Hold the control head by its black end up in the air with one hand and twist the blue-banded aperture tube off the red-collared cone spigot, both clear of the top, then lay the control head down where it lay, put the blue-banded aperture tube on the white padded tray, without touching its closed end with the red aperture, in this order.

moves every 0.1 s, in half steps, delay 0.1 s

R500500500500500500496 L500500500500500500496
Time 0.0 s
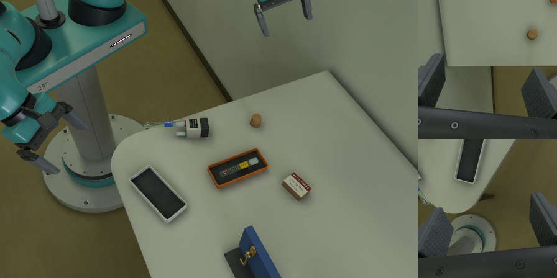C555 R443655351554583488463510408094 L558639433540586468409536482094

R503500501 L497504497499502498500
R505502502501498497493 L492508493496504495493
R511502506502498495500 L485518487491510491500
R516504510502496495495 L476528480487516486495
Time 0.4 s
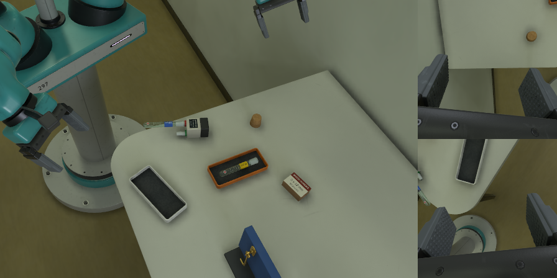C555 R444655351555583488464511408087 L557640432542584465409538483086

R524506515503492492500 L469536475483522486500
R531508519507490490497 L464538473481526487497
R537508523510490489500 L462538473481530491500
R540508526512488488495 L460540470482534495495
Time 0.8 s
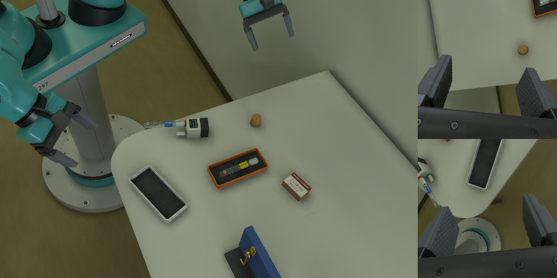C555 R450656355561579495470517406079 L549648426542574447411546494078

R537506523508488490500 L470532476488528497500
R524504514506492493500 L480520485491518500500
R516504510506494495500 L487514491495514502500
R513502509505494496500 L488512492497514503500
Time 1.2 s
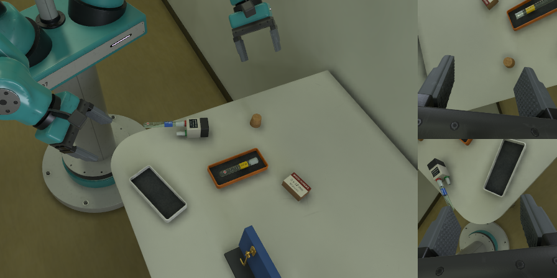C555 R457657359565576504478524406074 L543653422532567434412547505073

R515502509505494496500 L488510492499514503500
R516502510505494496497 L487510491499514503497
R524506514507492497500 L482516484498520505500
R533506520511488495496 L477522482496528506500
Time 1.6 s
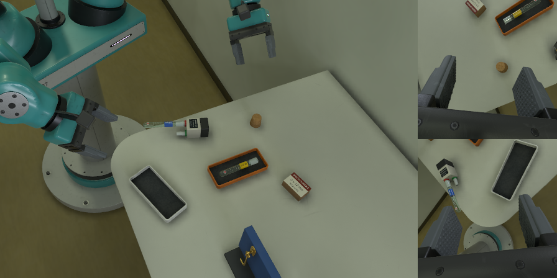C555 R460658362567573510483529406071 L540656420523567429412546514070

R537506523513486494500 L473526479497534508500
R536506526515484493496 L471526480498534510500
R537506523515484493500 L470524478501536513500
R537506523515484493496 L471522480503536512500
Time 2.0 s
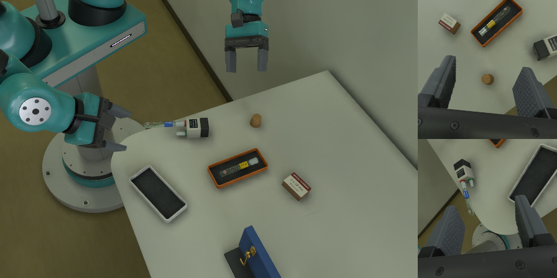C555 R468659367568569525494538408063 L534661415500566425415540535070

R537504523514484496500 L472522482505534511500
R534504522514484496496 L475524483506534513500
R534506522514482496500 L475522483506536513500
R534504522514484496496 L473520484507536510500
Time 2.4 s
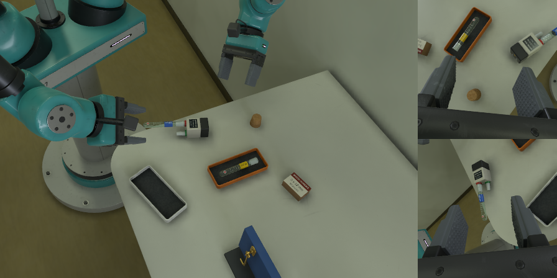C555 R477661372566563542508549413055 L528667411470567432427529561070

R534504522514484498500 L473520484508536512500
R533504520514484498496 L475520483508534512500
R533504520516482497500 L476522485509534511500
R531502521514482498500 L474520485509534511500
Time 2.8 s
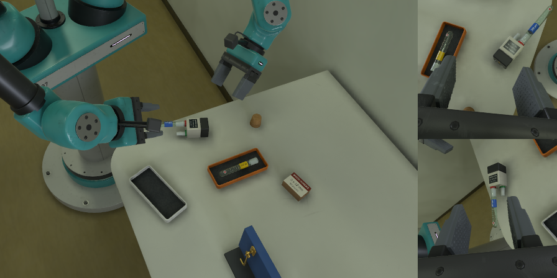C555 R484661376561558554518556419047 L522671408451568445441521578070

R533504520514484498500 L476520485510536513500
R531502519514484498500 L476518486510534513500
R530502517513484499500 L476520485509534511500
R527502516511486500500 L476520485509534511500
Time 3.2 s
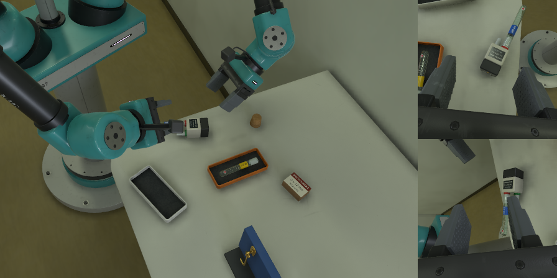C555 R491662381554550567529564429047 L517675405433566466463510592070

R524504514511488500500 L479518487509532511500
R518502511508490499500 L480516489509530509500
R512500508506494499500 L483512492506524508500
R509500505504496498500 L490508493502516505500
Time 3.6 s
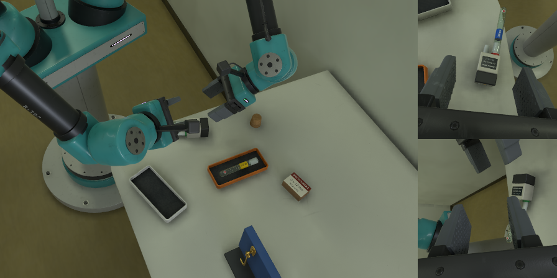C555 R495663384548545575535569436047 L512679402422562487485501599070

R503502503502498499500 L497506497502508504500
hold
hold
hold
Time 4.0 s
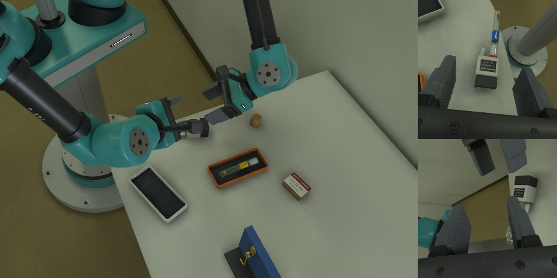C555 R496663384547544576536569437047 L512680402420560492490500600070

L498512501500500500495
L497530503500500500492
L496558506
L495576509500500500496
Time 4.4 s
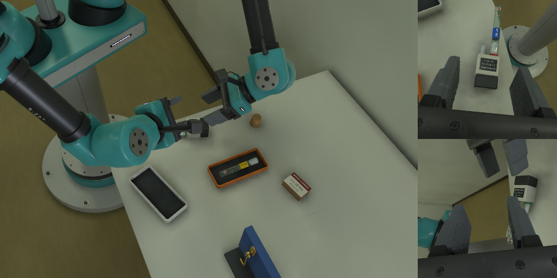C555 R496663384547544576536569437047 L511684402420560492490500600062

L495580509
L498570505
L501554502
L500534500
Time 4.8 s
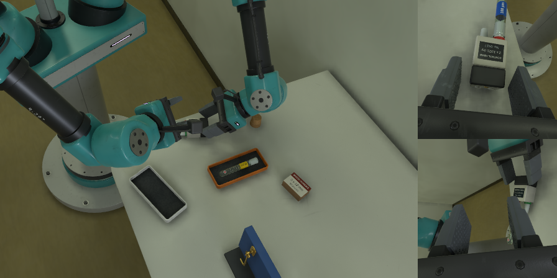C555 R496663384547544576536569437047 L511701404420559492491500600058

L500516500
hold
hold
L500500500499502498471
hold
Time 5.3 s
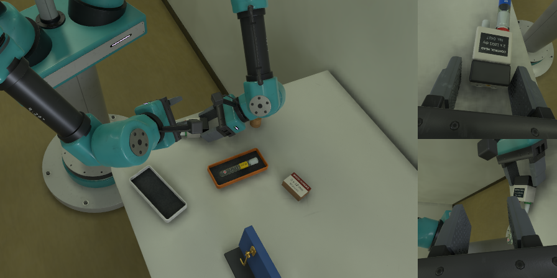C555 R496663384547544576536569437047 L511704404420560492490500600058

L499500498500500500500
hold
L500500500
hold
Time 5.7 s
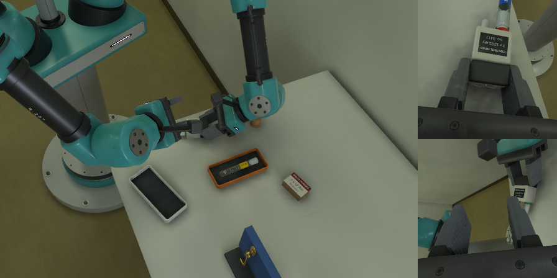C555 R496663384547544576536569437047 L511704404420560493491500600040

hold
hold
L500488500
L500474500
L500452500497494499500
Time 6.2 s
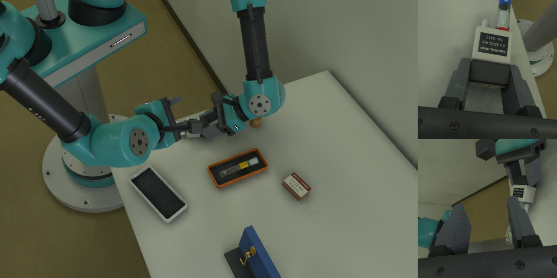C555 R496663384547544576536569437047 L511702404421560492491500600039

L500438500495486498500
L502434499490478498500
L502444499486472498500
L504450500485468496500
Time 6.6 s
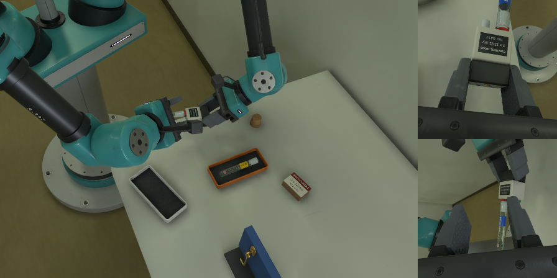C555 R496663384547544576536569437047 L511689404424561479478506597039

L504452498485468496500
L504454498486472498500
L502462499488476499500
L503472501492484497500
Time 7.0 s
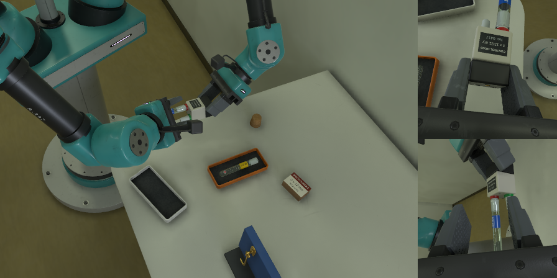C555 R496663384547544576536569437047 L511680403433560456457517589039

L501484502495490498500
L500492500
hold
hold
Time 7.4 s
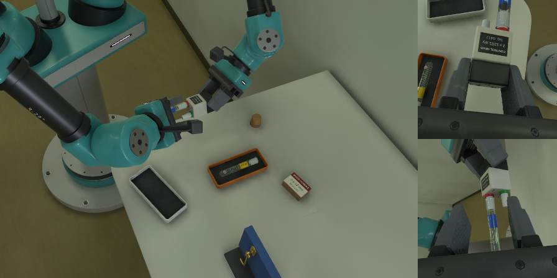C555 R496663384547544576536569437047 L511676403437559450452521585039

hold
R498506505500500500495
R495512513500500500490
R491524524499500503500
R487534530499500503494
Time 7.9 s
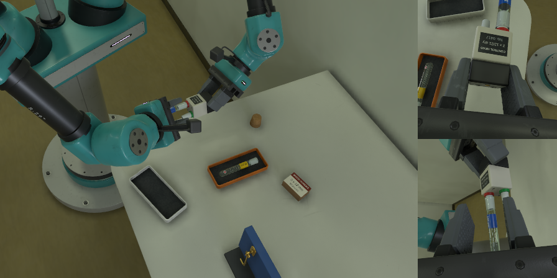C555 R495665386547544576535569437037 L511676403437559450452521585039

R485534531
R487528525
R491522519
R492518512
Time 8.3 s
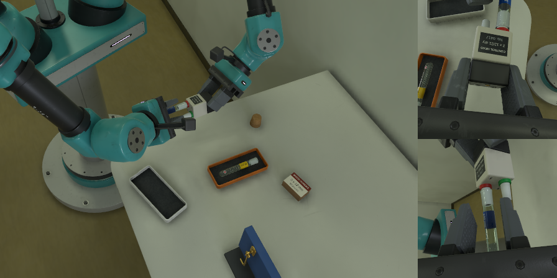C555 R492672393547545576535570437032 L511676403437559450452521585039

R496508506
R499502503
hold
R500500500500500500468
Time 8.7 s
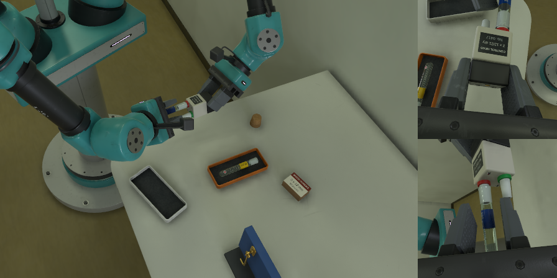C555 R492673394547545576535570437032 L511676403437559450452521585039

hold
hold
hold
hold
